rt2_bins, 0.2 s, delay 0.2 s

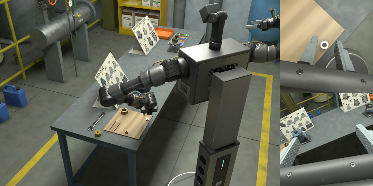R 333 -520 1394, 82 49 -29, 50 -87 -4, 110. L 352 247 872, 49 -15 -86, -30 -96 0, 33. Base. Camera -1101 979 2118, 76 -35 -55, -42 -91 0

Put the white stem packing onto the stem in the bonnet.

0 128 128 128 128 128 128 0 128 128 128 128 128 128 178 128 128 128
